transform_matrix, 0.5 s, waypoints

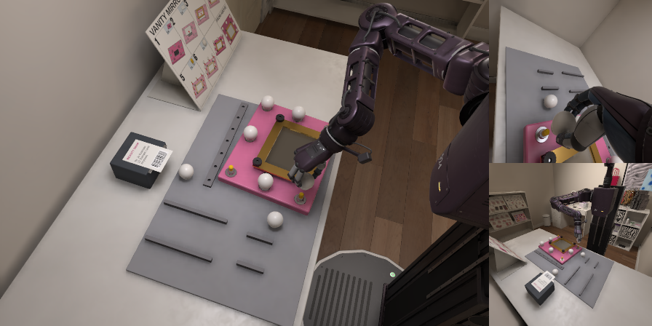R 365 -37 134, 0 0 -100, 77 64 0, 32, tips 12 14 104, 21 58 105, 5 58 105, -9 36 47, -18 35 43. Base. Camera 374 517 943, 15 -55 -82, -95 -32 4
matrix: -0.643 0.766 0.000 0.365 0.766 0.643 0.004 -0.037 0.003 0.003 -1.000 0.134; gripper: 0.032; thumb: 0.012 0.014 0.104; index: 0.021 0.058 0.105; middle: 0.005 0.058 0.105; ring: -0.009 0.036 0.047; little: -0.018 0.035 0.043
base: 0.000 0.000 0.000

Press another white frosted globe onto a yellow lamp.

matrix: -0.643 0.766 0.000 0.365 0.766 0.643 0.006 -0.037 0.005 0.004 -1.000 0.150; gripper: 0.017; thumb: 0.015 0.040 0.097; index: 0.019 0.045 0.101; middle: 0.005 0.046 0.100
